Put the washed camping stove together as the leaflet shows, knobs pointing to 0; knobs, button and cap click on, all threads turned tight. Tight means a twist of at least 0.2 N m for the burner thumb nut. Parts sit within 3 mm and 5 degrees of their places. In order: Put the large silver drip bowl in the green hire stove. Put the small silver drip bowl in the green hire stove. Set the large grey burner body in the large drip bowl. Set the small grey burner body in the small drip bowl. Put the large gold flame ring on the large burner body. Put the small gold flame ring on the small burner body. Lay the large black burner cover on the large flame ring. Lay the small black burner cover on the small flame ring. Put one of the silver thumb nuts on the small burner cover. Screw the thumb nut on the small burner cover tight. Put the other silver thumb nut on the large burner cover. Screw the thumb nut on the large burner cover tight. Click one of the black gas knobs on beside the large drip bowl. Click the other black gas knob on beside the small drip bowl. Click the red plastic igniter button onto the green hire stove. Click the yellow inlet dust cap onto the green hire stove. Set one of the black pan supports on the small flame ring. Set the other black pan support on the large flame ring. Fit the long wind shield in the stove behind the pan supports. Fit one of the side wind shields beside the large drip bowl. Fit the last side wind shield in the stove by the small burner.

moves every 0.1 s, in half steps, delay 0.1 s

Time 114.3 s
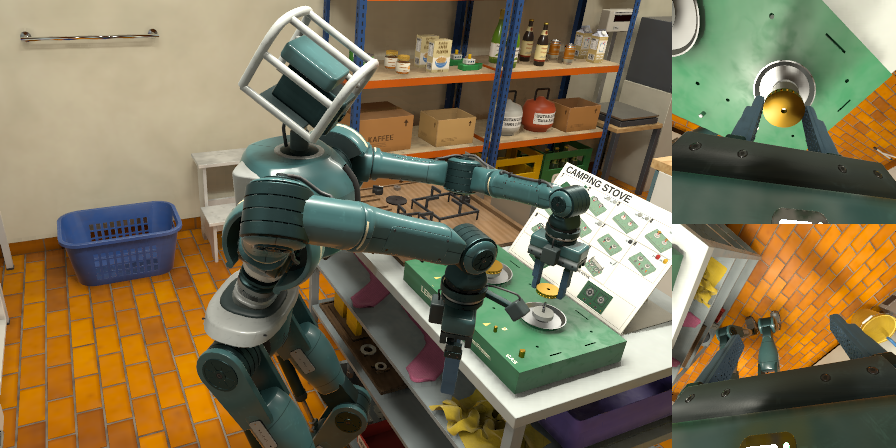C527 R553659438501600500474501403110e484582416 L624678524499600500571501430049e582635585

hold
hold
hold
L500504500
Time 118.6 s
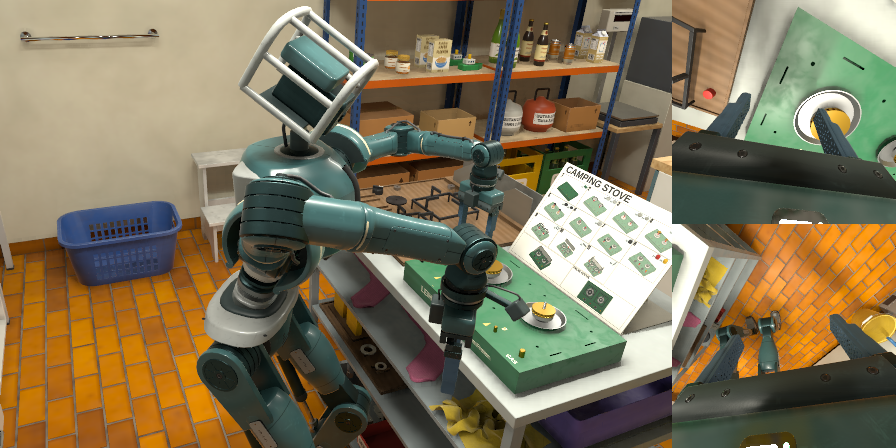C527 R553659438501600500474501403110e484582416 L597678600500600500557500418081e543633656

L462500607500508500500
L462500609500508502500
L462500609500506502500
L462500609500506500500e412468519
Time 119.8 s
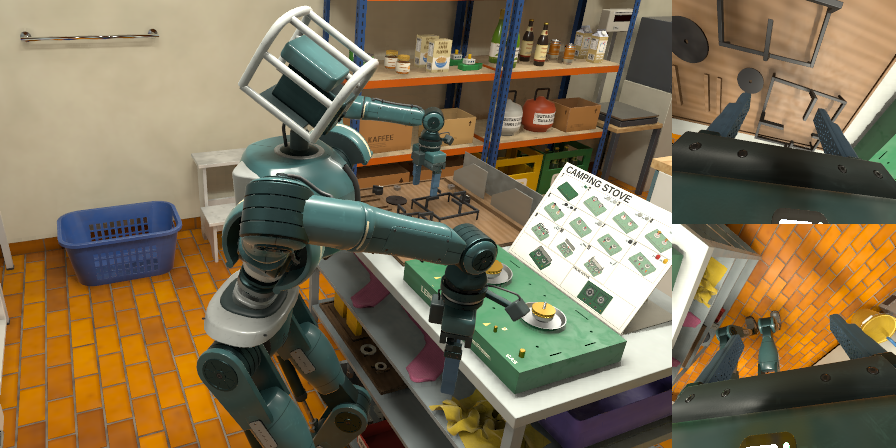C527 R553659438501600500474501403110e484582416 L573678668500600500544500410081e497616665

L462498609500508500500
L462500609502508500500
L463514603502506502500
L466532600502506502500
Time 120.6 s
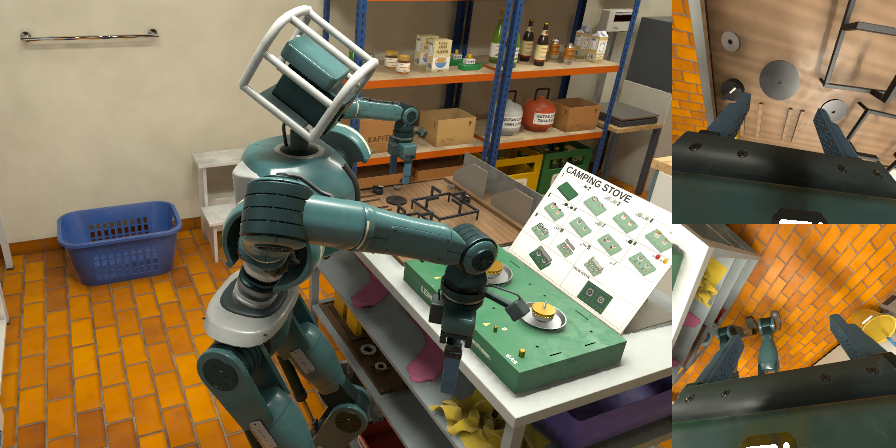C527 R553659438501600500474501403110e484582416 L560691706500600500536500407081e499620666

L500540502
L500516498500500500500
hold
hold
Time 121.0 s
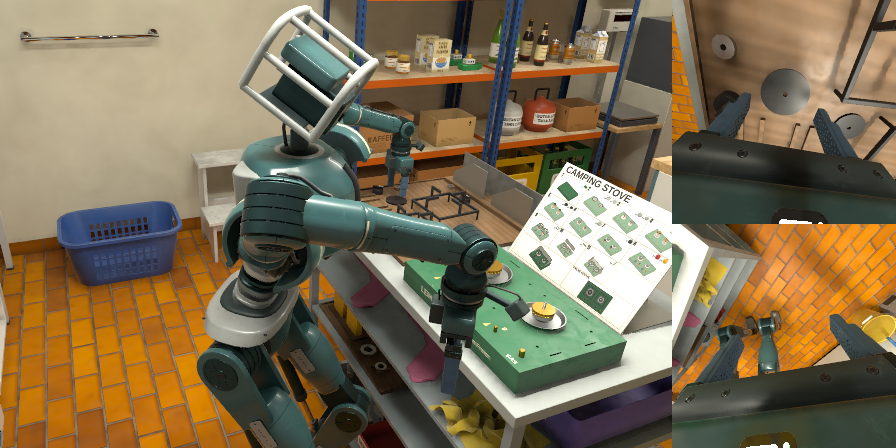C527 R553659438501600500474501403110e484582416 L560698707500600500536500407081e501621666

L502520502
L504542501
L506548501
L504538499
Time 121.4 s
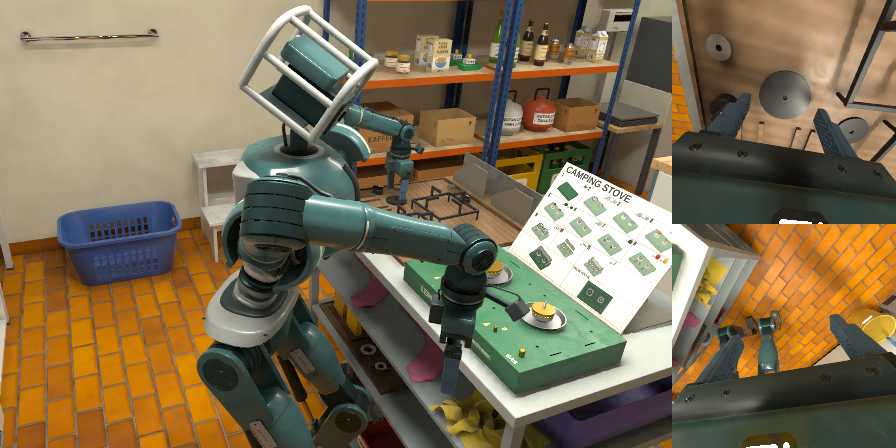C527 R553659438501600500474500403110e484582416 L560704707500600500536500407081e504622666

L500520500
L500508500
hold
hold
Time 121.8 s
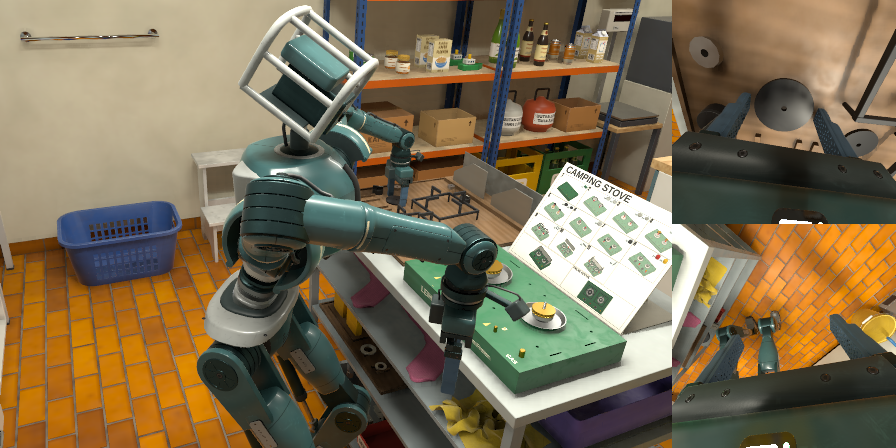C527 R553659438501600500474500403110e484582416 L561708707500600500536500407081e505623666

L500500500500500498460
L500500500500500498460
L500500500500500500460
L500500500500500500460
L500500500500500500490
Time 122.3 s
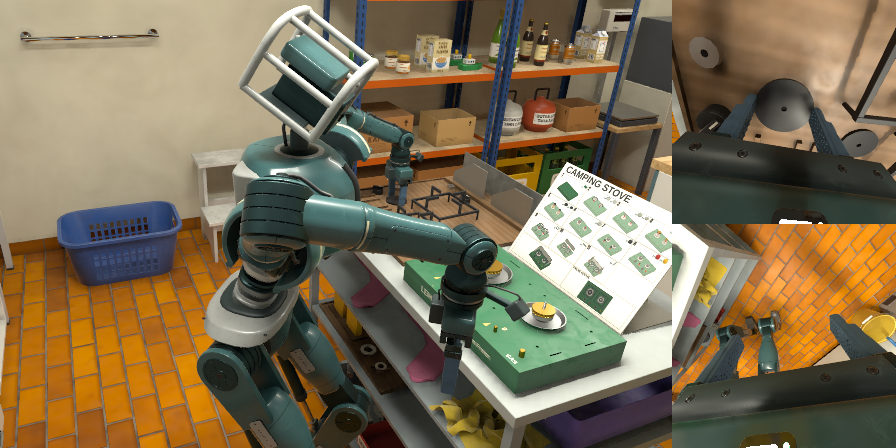C527 R553659438501600500474500403110e484582416 L561708707500600500536500407066e505623666

L500500500500500500490
L500496500500500500490
L500474500500500500490e488502500
L500446498
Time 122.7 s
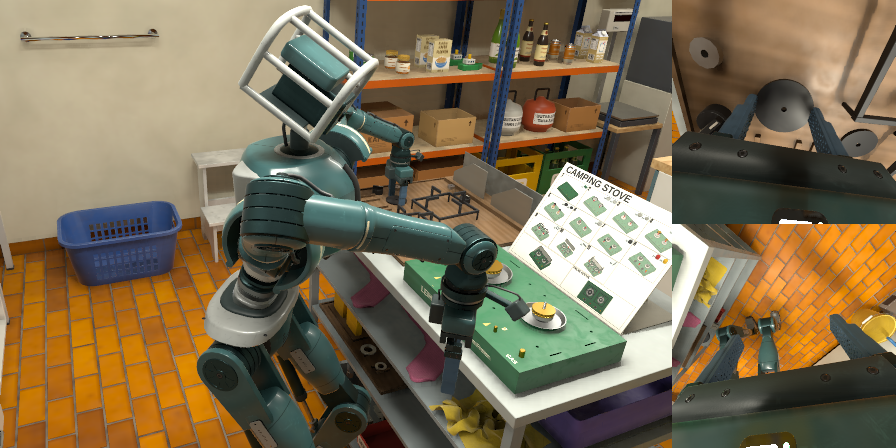C527 R553659438501600500474500403110e484582416 L561706707500600500536500407066e503623666

L503418493
L505400485
L511400463
L519412439
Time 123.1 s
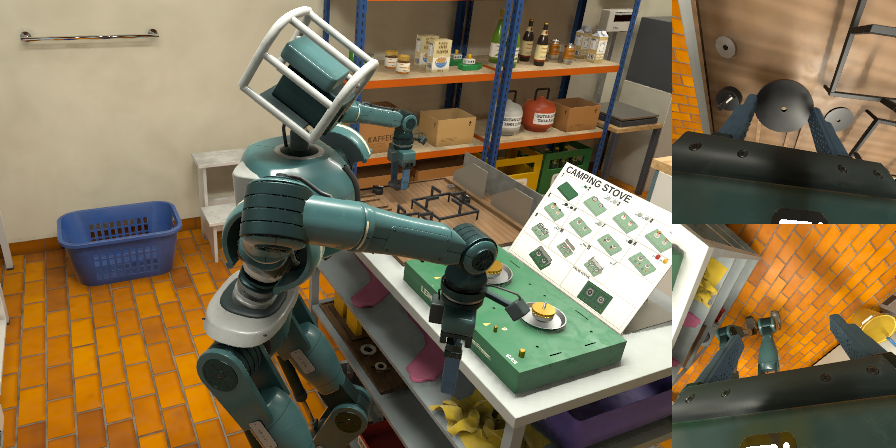C527 R553659438501600500474500403110e484582416 L562687703501600500536500407066e497619665

L527438417
L530462403
L534484394
L534494390e509506502
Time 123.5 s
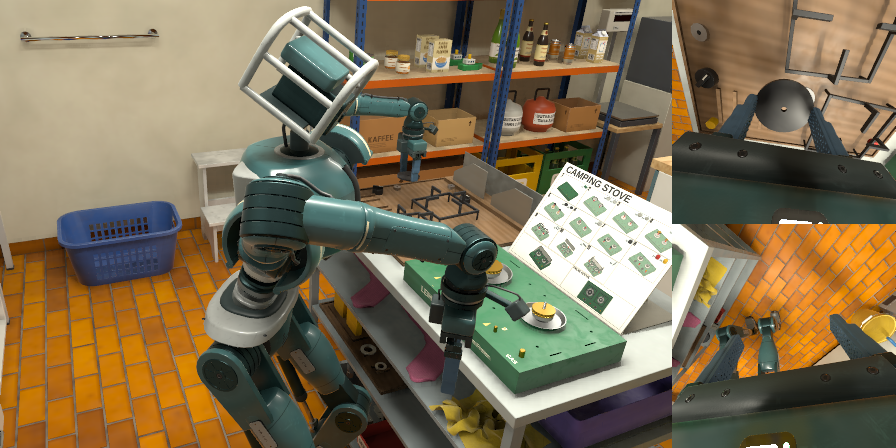C527 R553659438501600500474500403110e484582416 L568677684500600501536501407066e495616664

L536500389
L536500391
L536500389
L534498390
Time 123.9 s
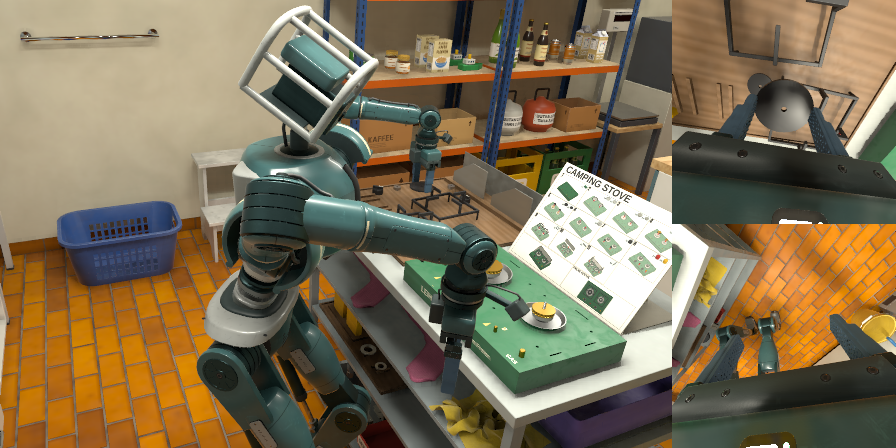C527 R553659438501600500474500403110e484582416 L575677661500600501536500407066e500617665

L534498390
L534498392
L534500392
L534500392
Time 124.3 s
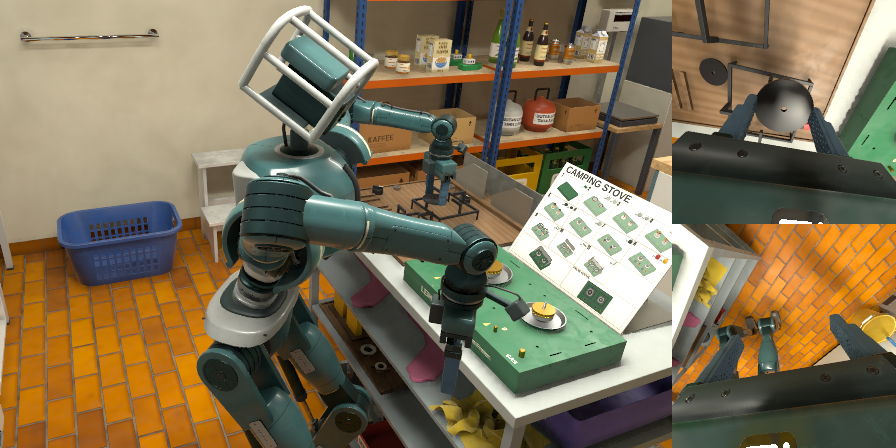C527 R553659438501600500474500403110e484582416 L582677638500600500536500407066e512620666

L534498390
L536498389
L536498391
L534500392
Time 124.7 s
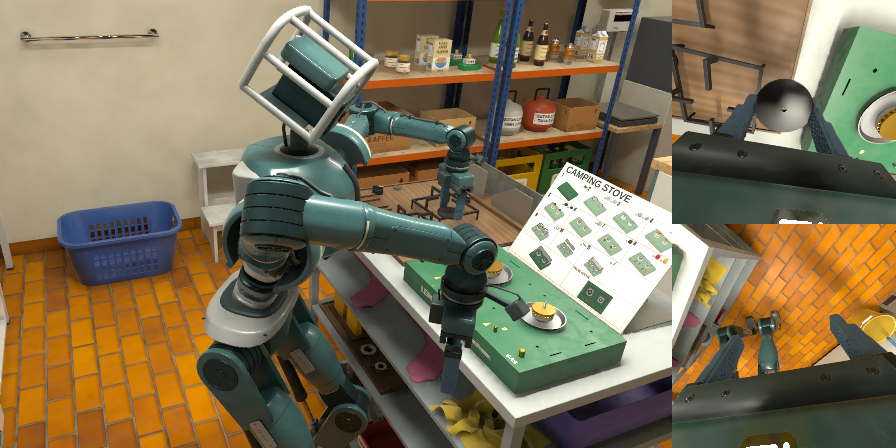C527 R553659438501600500474500403110e484582416 L589677615500600500536500407066e531628662

L534498392
L534498392e598530446
L536498391e596524437
L536498391500500500500e592518429
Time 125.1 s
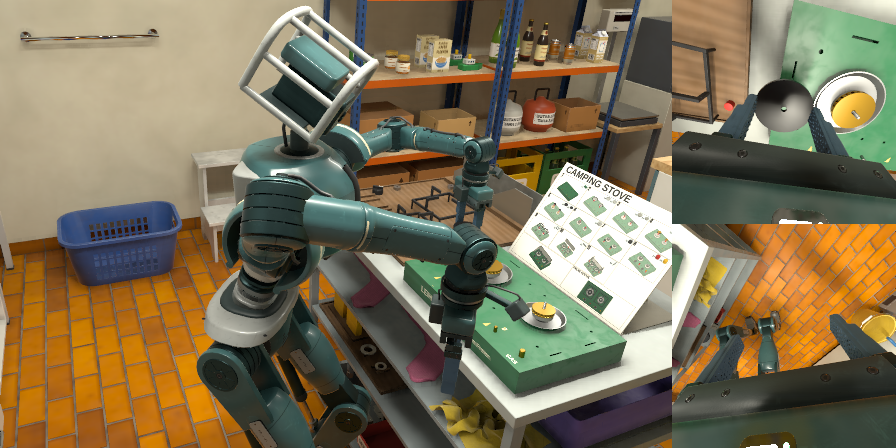C527 R553659438501600500474500403110e484582416 L596676593500600500536500407066e551634651

L532498394e583518425
L530500403
L524510426
L515520452
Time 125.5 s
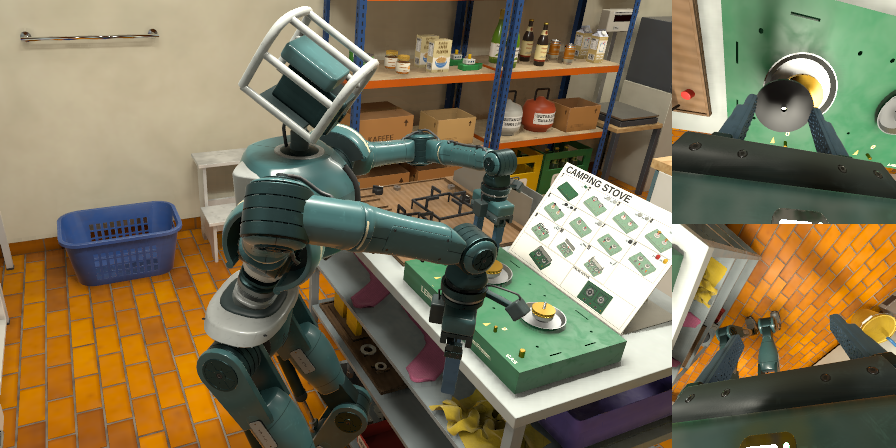C527 R553659438501600500474500403110e484582416 L603677573499600501536501407066e566638636

L508516478498500500500
L501508494
hold
hold
